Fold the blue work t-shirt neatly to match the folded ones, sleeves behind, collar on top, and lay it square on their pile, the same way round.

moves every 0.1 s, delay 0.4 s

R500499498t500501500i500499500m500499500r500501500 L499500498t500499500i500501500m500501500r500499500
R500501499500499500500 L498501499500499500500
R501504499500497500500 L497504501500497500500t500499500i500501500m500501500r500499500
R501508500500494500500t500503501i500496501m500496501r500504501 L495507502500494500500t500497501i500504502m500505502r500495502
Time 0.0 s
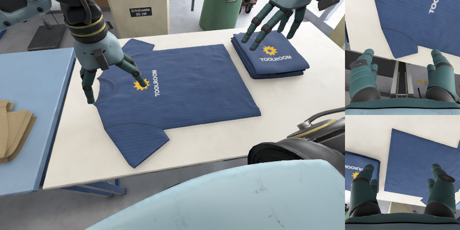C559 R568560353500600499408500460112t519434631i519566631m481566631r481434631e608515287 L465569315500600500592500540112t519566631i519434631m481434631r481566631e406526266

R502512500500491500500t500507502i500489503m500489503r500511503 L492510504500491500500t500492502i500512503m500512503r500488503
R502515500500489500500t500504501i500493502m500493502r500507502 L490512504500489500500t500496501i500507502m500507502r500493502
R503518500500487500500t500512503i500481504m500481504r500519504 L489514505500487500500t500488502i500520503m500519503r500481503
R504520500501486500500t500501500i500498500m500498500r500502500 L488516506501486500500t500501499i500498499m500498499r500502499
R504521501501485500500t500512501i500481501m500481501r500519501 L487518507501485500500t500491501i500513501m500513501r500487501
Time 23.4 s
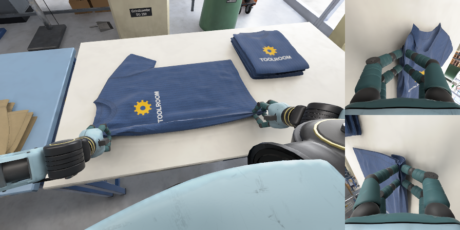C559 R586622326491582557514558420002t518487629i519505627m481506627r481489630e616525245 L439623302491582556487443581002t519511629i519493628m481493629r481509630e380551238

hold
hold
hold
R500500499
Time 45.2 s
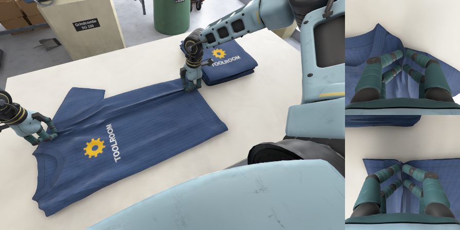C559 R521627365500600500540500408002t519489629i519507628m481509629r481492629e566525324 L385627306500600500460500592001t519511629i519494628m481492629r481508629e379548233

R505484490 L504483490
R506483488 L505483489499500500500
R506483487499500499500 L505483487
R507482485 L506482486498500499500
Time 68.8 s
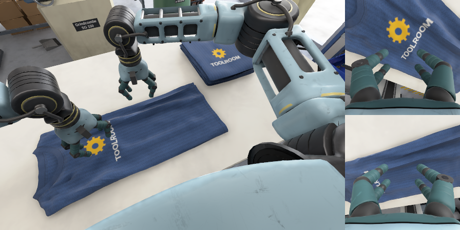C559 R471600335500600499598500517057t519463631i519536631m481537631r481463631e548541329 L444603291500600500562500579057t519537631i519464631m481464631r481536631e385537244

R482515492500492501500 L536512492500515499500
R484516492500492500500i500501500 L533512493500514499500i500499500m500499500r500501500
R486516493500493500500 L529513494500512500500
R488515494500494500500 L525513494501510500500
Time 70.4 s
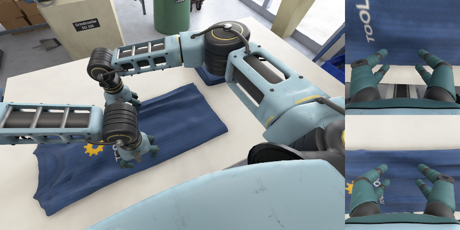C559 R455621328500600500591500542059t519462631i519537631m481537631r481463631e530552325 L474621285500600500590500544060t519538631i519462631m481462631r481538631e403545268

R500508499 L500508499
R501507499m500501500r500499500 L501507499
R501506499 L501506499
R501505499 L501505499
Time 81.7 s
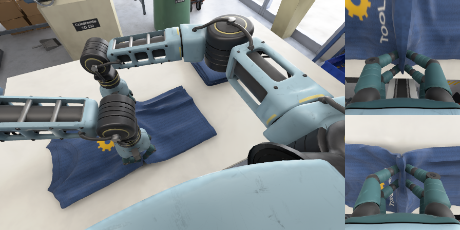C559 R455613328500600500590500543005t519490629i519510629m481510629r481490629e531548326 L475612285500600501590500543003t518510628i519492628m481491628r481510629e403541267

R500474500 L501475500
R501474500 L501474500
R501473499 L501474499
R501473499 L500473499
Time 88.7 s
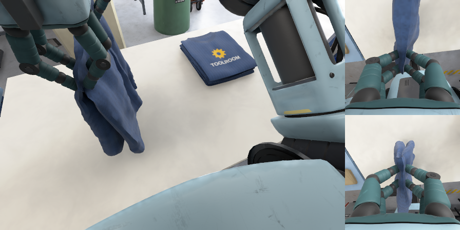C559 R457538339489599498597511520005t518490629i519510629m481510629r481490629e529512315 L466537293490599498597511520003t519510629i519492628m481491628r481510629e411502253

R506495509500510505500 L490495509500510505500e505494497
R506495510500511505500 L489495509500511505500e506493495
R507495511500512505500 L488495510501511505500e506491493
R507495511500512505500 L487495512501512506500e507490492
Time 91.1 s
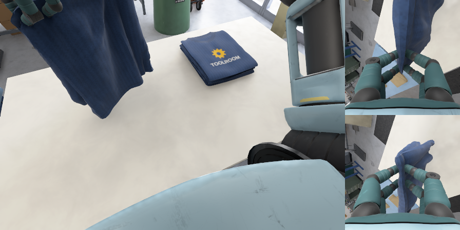C559 R465530364461588527572547449004t517489629i519509628m481510629r481490629e551512320 L438530325461588527573547450002t519510628i519492628m481491629r481509628e415496249

R499500513505512505500 L484499526505512505500
R498499513505512505500 L484499526506512505500
R498499513505512505500 L485499526506512505500
R497499513506511505500 L485499526506511505500
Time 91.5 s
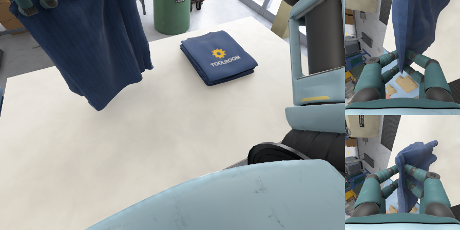C559 R465530368460585535564553444004t517489629i519509628m481510629r481490629e552512320 L434530332460585535564553444002t519510628i519492628m481491629r481509628e414498250

R497499513506510505500 L486499526506511505500
R496499513506510504500 L487500526506510504500
R496500513505509504500 L487499526506509504500
R495500513505509504500i500467477r500536474 L487500525505509504500
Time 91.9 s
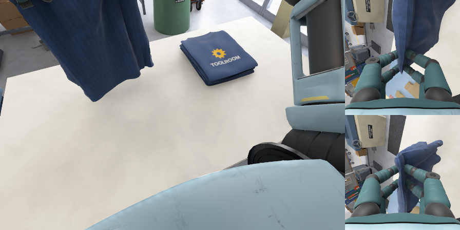C559 R464530373461581544553559439004t517489629i519509628m481510629r481490629e552512320 L429530341461581545553559440002t519510628i519492628m481491629r481509628e412500251

R495500513505508504500 L488499524505508504500
R495499514505507503500 L489500523505507503500
R495499514505506503500 L490499521505506503500
R494499514505505502500 L490499520505505503500
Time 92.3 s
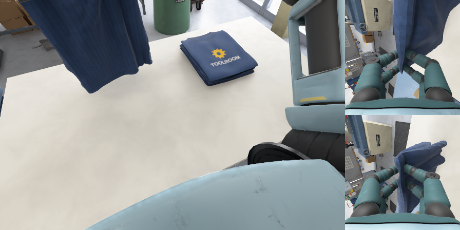C559 R463530378463576553543565438003t517489629i519509628m481510629r481490629e551512320 L425530350463576553544565438002t519510628i519492629m481491629r481508628e411503253

R494499515505504503500 L490499520505504503500
R493499515504504503500 L490499520505504503500
R493499516504503503500 L490499520505504502500
R493499516504503502500 L491500520505503502500
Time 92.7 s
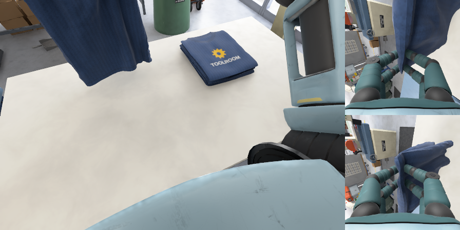C559 R461530383465572560536570438003t517489629i519508628m481510629r481490630e548512320 L421530359465572560536570438002t519510628i519492629m481491629r481508628e411506256

R493499516505503502500 L491499520505503502500
R493499516505503502500 L491500520505503503500
R493499516505503503500 L491499520504503503500
R494499515504503502500 L491499519504503502500
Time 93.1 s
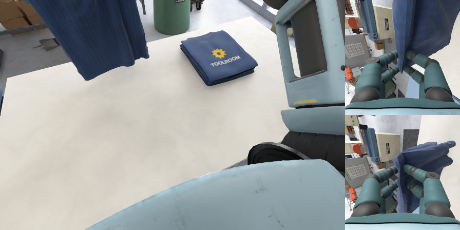C559 R459530388466568564532573439003t517489629i519508628m481510629r481490630e545513320 L418530365466568565532573440002t519509628i519491629m481491629r481508628e411508258

R494499515504503502500 L492499518504502502500
R494500514504502502500 L492499516504502502500
R494500512504502502500 L493500515504502502500
R495499511503502502500 L493499513503502502500
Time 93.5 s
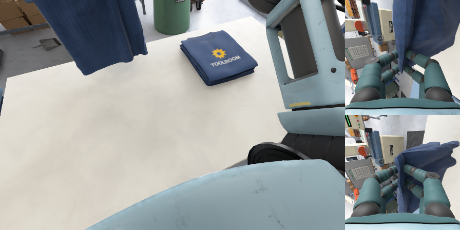C559 R457530394466565568529576442003t517489629i519508628m481510629r481489630e541514320 L415530372466564569529577442002t519509628i519491629m481491629r481508628e413510262

R496499509503502502500 L495499512503502502500
R497499507 L496499509
R498499505502501501500 L497499506502501501500
R499499503 L499499503
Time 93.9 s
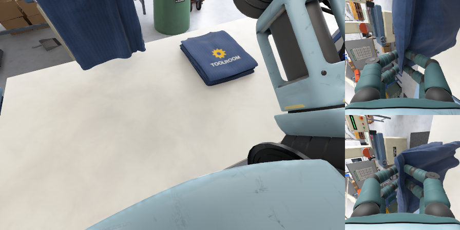C559 R455530399467562572526579444003t517489629i519508628m481510629r481489630e536516319 L412530378467561572526579445002t519509628i519491629m481491629r481508628e415513265

hold
L500499499
R501499498
hold
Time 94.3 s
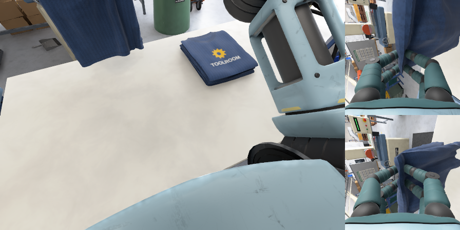C559 R453530402467559573524580446003t517489629i519508628m481509629r481489630e533517319 L410530382467559574524581446002t519509628i519491629m481491629r481508628e418515267

hold
hold
hold
L501499497
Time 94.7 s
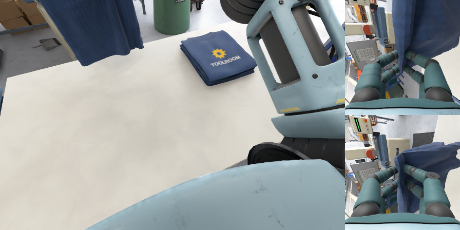C559 R453530403467559574524581446003t517489629i519508628m481509629r481489630e532517319 L410530383467559574524581446002t519509628i519491629m481491629r481508628e418515268

R501498497
hold
hold
R501499498
hold
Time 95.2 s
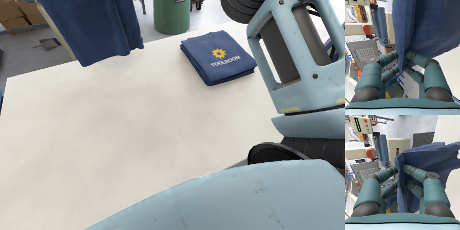C559 R453530402467559574524581446003t517489629i519508628m481509629r481489630e532517319 L410530383467559574524581446002t519509628i519491629m481491629r481508628e418515268

hold
hold
hold
hold
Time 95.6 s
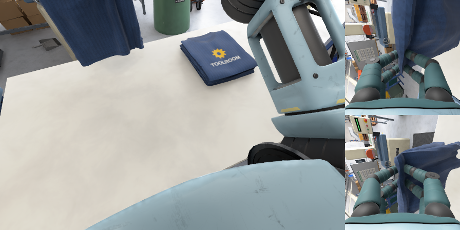C559 R453530402467559574524581446003t517489629i519508628m481509629r481489630e532517319 L410530383467559574524581446002t519509628i519491629m481491629r481508628e418515267

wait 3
B500496500
B501489500
B502481500
B503473500
B504465500
B505458500
B505452500
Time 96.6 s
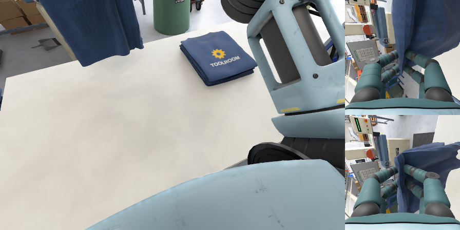C559 R453530402468559574524581446003t517489629i519508628m481509629r481489630e533517319 L410530383467559574524581447002t519509628i519491629m481491629r481508628e419515268

B506446500
B506441500
B507437500
B507434500
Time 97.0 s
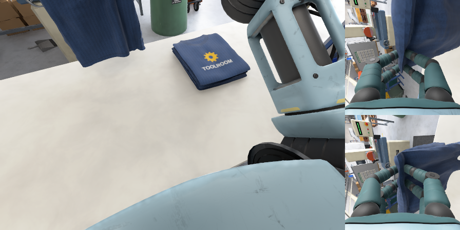C559 R453530403467559574524581446003t517489629i519508628m481509629r481489630e533517319 L410530383467559574524581446002t519509628i519491629m481491629r481508628e419515268

B507431500
B507430500
B508429500
B508430500
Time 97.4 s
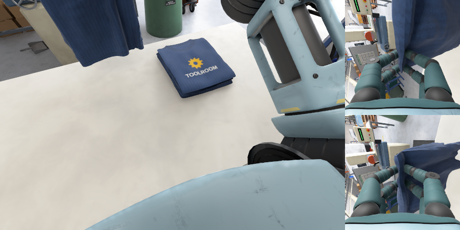C559 R453530402467559574524581446003t517489629i519508628m481509629r481489630e533517319 L410530383467559574524581446002t519509628i519491629m481491629r481508628e418515268

B508431500
B507434500
B507437500
B506442500
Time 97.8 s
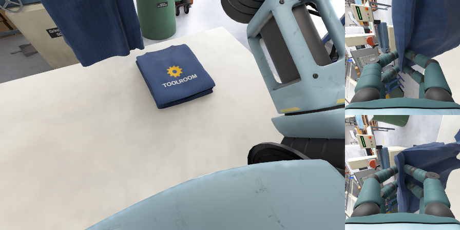C559 R453530402467559574524581446003t517489629i519508628m481509629r481489630e532517319 L410530383467559574524581446002t519509628i519491629m481491629r481508628e418515268

B506446500
B505452500
B504458500
B503466500
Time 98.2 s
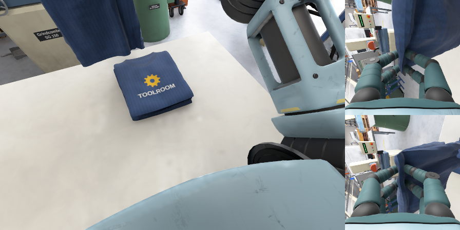C559 R453530402467559574524581446003t517489629i519508628m481509629r481489630e532517318 L410530383467559574524581446002t519509628i519491629m481491629r481508628e418515267

L498499496 B503473500
B502481500
B501489500
hold
